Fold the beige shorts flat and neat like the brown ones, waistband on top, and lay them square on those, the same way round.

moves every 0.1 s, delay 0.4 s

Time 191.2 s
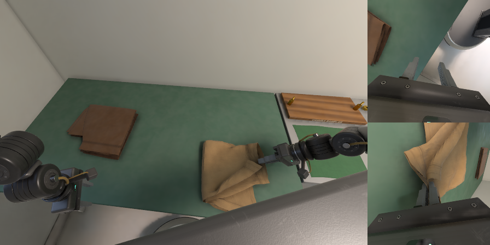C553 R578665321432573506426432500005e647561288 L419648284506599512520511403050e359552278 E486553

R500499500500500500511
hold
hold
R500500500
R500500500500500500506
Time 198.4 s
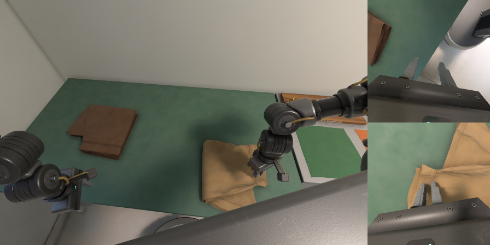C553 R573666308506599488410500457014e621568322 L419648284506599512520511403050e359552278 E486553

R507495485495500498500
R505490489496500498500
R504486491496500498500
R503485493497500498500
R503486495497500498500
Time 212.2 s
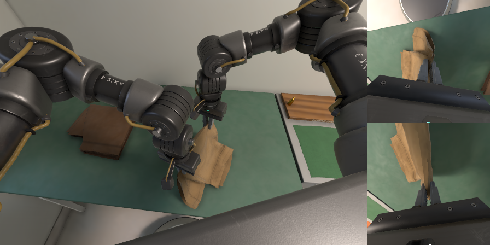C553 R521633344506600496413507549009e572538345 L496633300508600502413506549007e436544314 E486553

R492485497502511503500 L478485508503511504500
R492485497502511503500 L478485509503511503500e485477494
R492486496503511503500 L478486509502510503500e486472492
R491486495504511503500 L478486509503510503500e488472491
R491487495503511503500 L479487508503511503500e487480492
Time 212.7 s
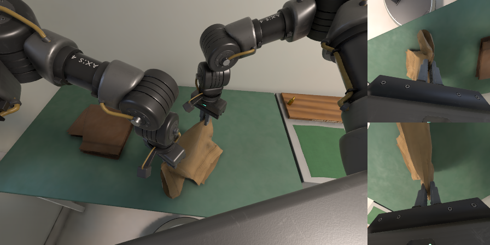C553 R517625343498600500423499564009e573530344 L485625304502600506423498564007e430532312 E486553

R491487495503511503500 L479487509503511503500e483485493
R490488495503511502500 L479487510503511503500
R489488494503511502500 L479488510503511503500
R489489494503511502500 L478489510503511502500
R490489493503511502500 L479489510503511502500
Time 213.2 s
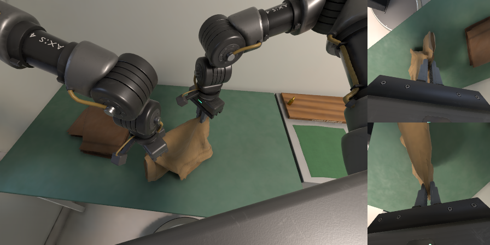C553 R512617341494600507439491578009e572525343 L472617310498599512438490578007e421518308 E486553

R489489493503511502500 L479489510503511502500
R488490493503511501500 L480490510503511502500
R487491492503511501500e478483495 L480491509503511501500
R486491490503511501500e475477492 L479491508503511501500
R486491488503512501500e474479492 L479491506503511501500
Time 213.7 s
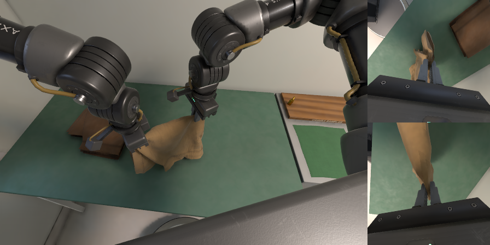C553 R507612338492599514455484588009e567521342 L462611315497598517455483588007e410514304 E486553

R486491486503512501500e473485493 L479491505503511501500
R485492485503511501500e472488493 L481492503502511501500
R485492483502511501500 L481492502502511501500
R484492482502511500500 L480492501502511501500
R483492481503511500500e464482484 L480492500503511501500
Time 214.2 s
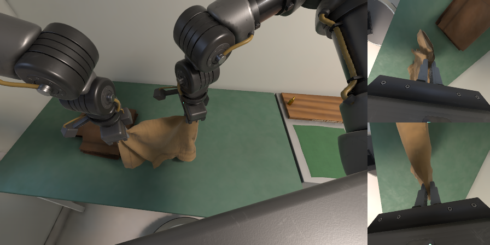C553 R500607333494598520474479594009e554512339 L451607319500597523473478594007e398512298 E486553

R482493478503511500500e461477478 L480493498503511501500
R481493477502512500500e462480477 L481493497503511501500
R481494477502512500500e464487479 L481494496502511501500
R481494478502511500500 L482494497502511501500
R483495479502510500500 L483495497502510500500
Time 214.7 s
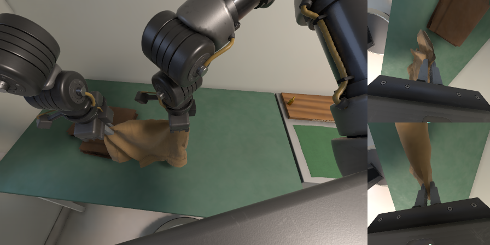C553 R492604324497597525491475596009e541507334 L442603319503597526490474596007e387511292 E486553

R484495481502509500500 L485495497502509500500
R487496483501508500500 L488497496501508500500
R489497486501507500500 L491497497501507501500
R492499490501505500500 L493498498501505501500
R494499493501503501500 L495498499500503500500
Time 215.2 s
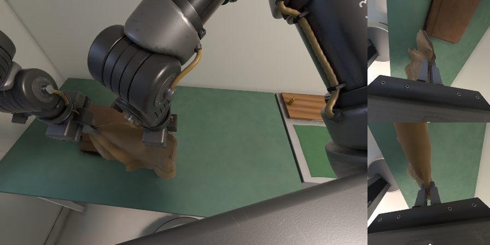C553 R482601312503596529510471595009e520499322 L432600317508595529510470595007e373512281 E486553

R497499497500502501500
hold
hold
hold
hold
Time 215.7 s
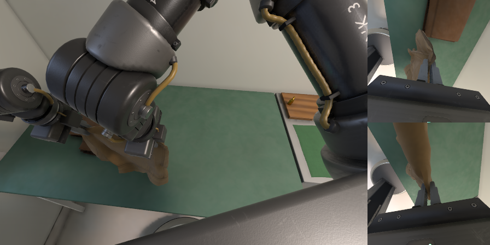C553 R478600307505595530518470594009e514499318 L428600317510595529517470594007e368514277 E486553

hold
hold
hold
hold
hold
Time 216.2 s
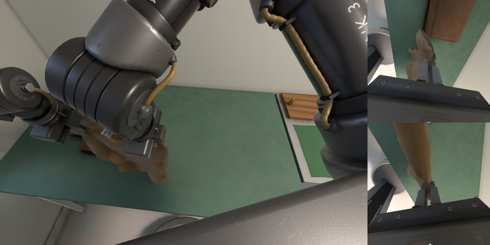C553 R478600308505595530518470594009e514499318 L428600317510595529517470594007e368514277 E486553

hold
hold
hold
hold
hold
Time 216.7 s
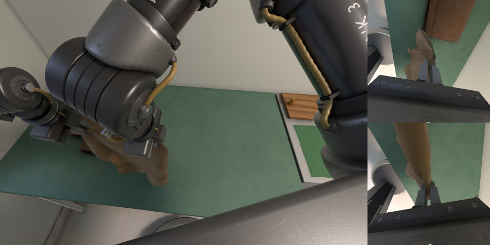C553 R478600308505595530518470594009e514499318 L428600317510595529517470594007e368514277 E486553

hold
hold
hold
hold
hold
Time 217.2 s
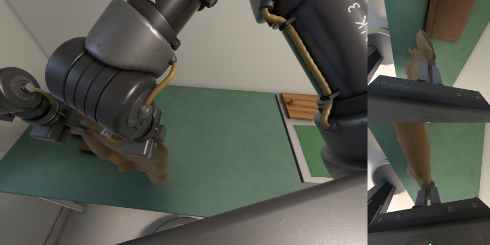C553 R478600308505595530518470594009e514499318 L428600317510595529517470594007e368514277 E486553

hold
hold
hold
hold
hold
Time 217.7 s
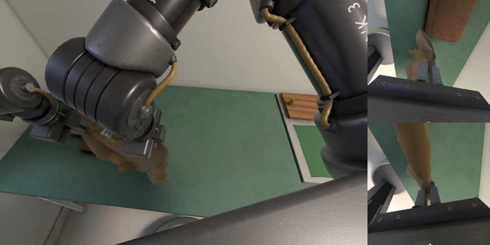C553 R478600308505595530518470594009e514499318 L428600317510595529517470594007e368514277 E486553

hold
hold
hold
B500500504
B500500514
B500500527
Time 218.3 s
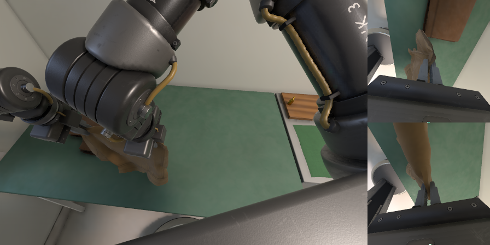C553 R478600308505595530518470594009e514499318 L428600317510595529517470594007e368514277 E486553

B500500539
R498499498 L498499498 B500500549
L498499498 B500500558
B500500566
B500500572
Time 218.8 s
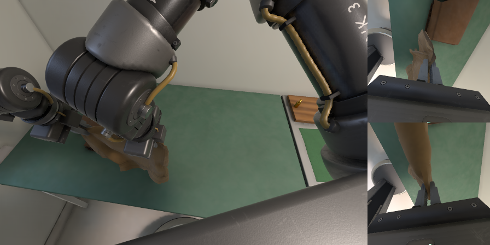C553 R478600308505595530518470594009e515499317 L428600316509595529517470594007e368514278 E486553

B500500578
B500500581
R500499499500499499500 L499500499 B500500583
B500500583
B500500580
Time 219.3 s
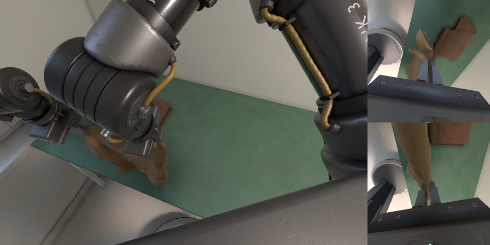C553 R478600307505595530518470594009e516499317 L428599316510595529517470594007e369514280 E486553

L501499499 B500500576
B500500570
B500500561
R501500500 B500500553
L501499501 B500500543
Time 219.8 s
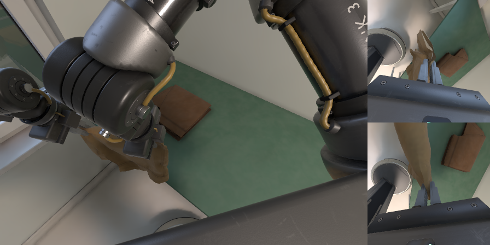C553 R478600307506595530517470594009e514499317 L428600316510595529517470594007e368514276 E486553

B500500531
L502499501 B500500519
R502499500 B501500508
R503499501 B508500501
R502500501 L501500501 B519500499
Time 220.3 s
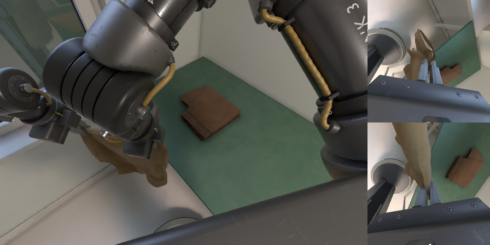C553 R478600307506595530518470594009e514499317 L428600316510595529517470594007e368514277 E486553

R500501502500500500500 B533500499
B545500499
B555500499
B561500499
B566500499
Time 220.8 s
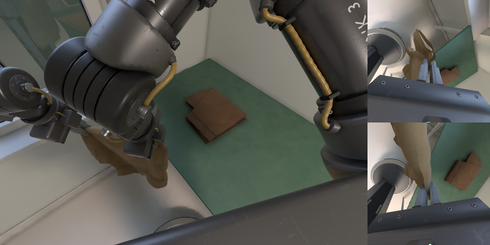C553 R478600308505595530518469594009e513499319 L428599317509595529517469594007e367514278 E486553

B567500498
B564500499
B559500499
B552500499
B542500499
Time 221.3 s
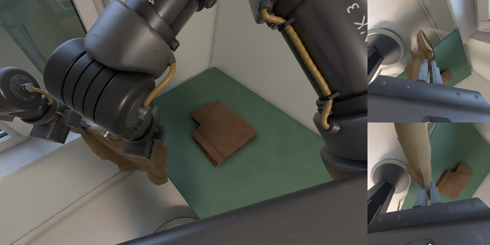C553 R478600307505595530518470594009e513499318 L428600317510595529517470594007e368514277 E486553

B530500499
B516500500
B505500497
B500500490
B499500478
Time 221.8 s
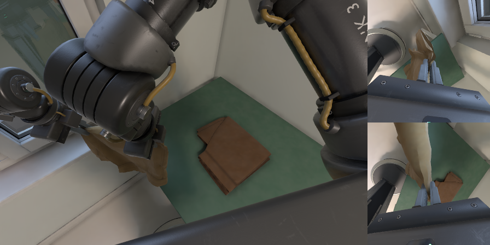C554 R478600307506595529518470594009e514499316 L428600316510595528517470594007e368514276 E486553

R502499501 L502499500 B500500466
L502500503 B500500454
L502500503 B500500444
B500500435
R502499498 B500500428
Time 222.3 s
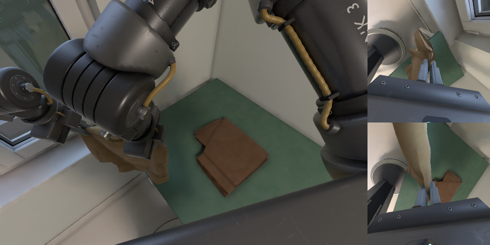C553 R478600308506595530518469594009e514499318 L429599317510595529517470594007e368514278 E486553

L501499499 B500500423
B500500419
B500500418
R501499500500501500500 L501499500 B500500418
R501499499 L501499499 B500500420
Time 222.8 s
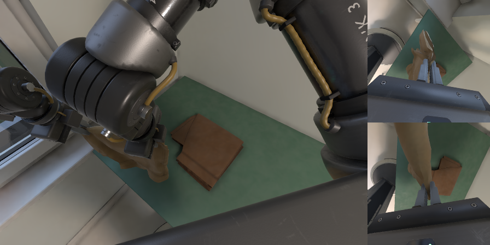C553 R478600308506595530517470594009e511499318 L429600317510595529517470594007e367514273 E486553

L501499499501501500500 B500500423
L500499499 B500500428
B500500436
B500500444
R499499499 B500500454
